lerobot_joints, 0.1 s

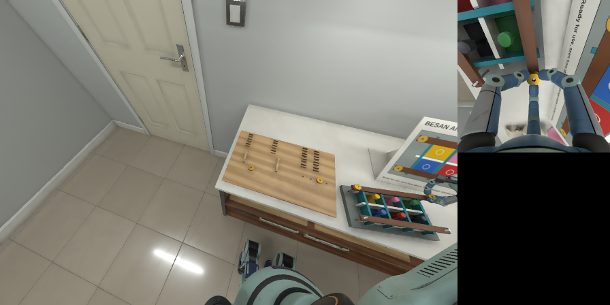R joints 43 51 56 7 65 -18, 462 -454 886, 1 -1 -100, 88 -47 1, 18, tips 0 -17 146, 15 8 146, -15 9 146. Torso joints 239. Base. Head 19 58. Camera 40 233 1473, 51 18 -84, 33 -94 0
{"j1.pos": 43.3, "j2.pos": 51.5, "j3.pos": 56.1, "j4.pos": 6.9, "j5.pos": 65.1, "j6.pos": -17.6, "grip.pos": 13, "thumb_x.pos": 0.0, "thumb_y.pos": -16.5, "thumb_z.pos": 146.0, "index_x.pos": 14.7, "index_y.pos": 8.4, "index_z.pos": 146.2, "middle_x.pos": -15.1, "middle_y.pos": 8.8, "middle_z.pos": 145.9, "t1.pos": 239.4, "forward.pos": 0.0, "left.pos": 0.0, "turn_left.pos": 0.0, "pan.pos": 19.3, "tilt.pos": 57.5}

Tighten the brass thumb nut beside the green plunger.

{"j1.pos": 43.2, "j2.pos": 51.7, "j3.pos": 55.7, "j4.pos": 6.6, "j5.pos": 65.4, "j6.pos": 10.7, "grip.pos": 2, "thumb_x.pos": 0.0, "thumb_y.pos": 6.1, "thumb_z.pos": 133.1, "index_x.pos": -12.4, "index_y.pos": -7.6, "index_z.pos": 126.2, "middle_x.pos": 11.6, "middle_y.pos": -7.0, "middle_z.pos": 126.9, "t1.pos": 239.4, "forward.pos": -0.1, "left.pos": -0.1, "turn_left.pos": 0.0, "pan.pos": 19.3, "tilt.pos": 57.5}
